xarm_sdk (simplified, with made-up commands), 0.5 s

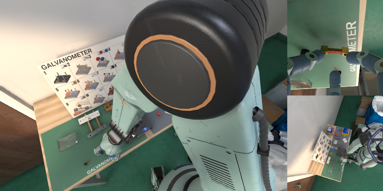R 156 362 38, -14 42 -90, -96 17 23, 33, tips 0 -27 146, 21 16 146, -19 11 145. Base. Camera 40 206 677, 53 -4 -85, -7 -100 0
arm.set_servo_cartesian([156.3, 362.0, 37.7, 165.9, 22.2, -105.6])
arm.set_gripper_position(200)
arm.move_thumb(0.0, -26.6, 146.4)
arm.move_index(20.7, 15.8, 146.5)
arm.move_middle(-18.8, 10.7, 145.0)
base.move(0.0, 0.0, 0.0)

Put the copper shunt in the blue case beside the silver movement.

arm.set_servo_cartesian([160.4, 361.9, 52.6, 167.5, 23.5, -102.7])
arm.set_gripper_position(115)
arm.move_thumb(0.0, -23.0, 145.2)
arm.move_index(17.2, 10.3, 144.8)
arm.move_middle(-19.4, 11.1, 145.3)
base.move(0.1, -0.1, 0.0)
